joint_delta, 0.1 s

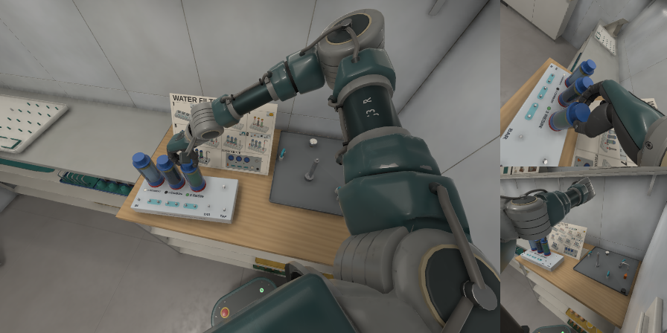R joints 100 35 -125 103 66 -26 38, 545 -18 209, 1 0 -100, 68 74 0, 37, tips 15 20 125, 24 73 125, 6 72 126, -10 40 66, -22 39 59. Torso joints 827. Base. Head -27 56. Camera 118 -35 736, 50 -25 -83, -45 -89 0

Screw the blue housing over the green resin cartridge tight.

R473509526495492486486499t500502500i500501500m500501500r500500500l500500500 T507 B500500500 E500500
